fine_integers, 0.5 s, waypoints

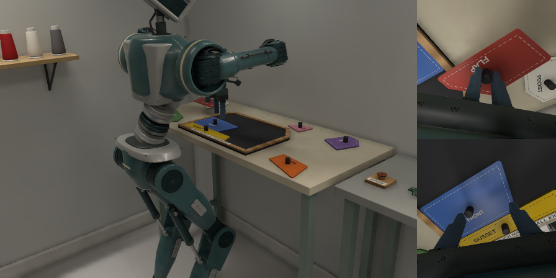R 328 60 74, 0 1 -100, -36 -93 -1, 75. L 437 286 78, 0 0 -100, 73 68 0, 17. Base. Camera -720 -1245 575, 56 75 -35, 79 -61 -4
32795,5952,7429,-30814,5709,-38,7546,43746,28639,7820,12495,28824,37,1693,0,0,0

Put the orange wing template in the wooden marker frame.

29627,-14274,7765,-31018,5086,94,7546,44505,8917,7927,13190,28540,-5,1038,-26,1,2
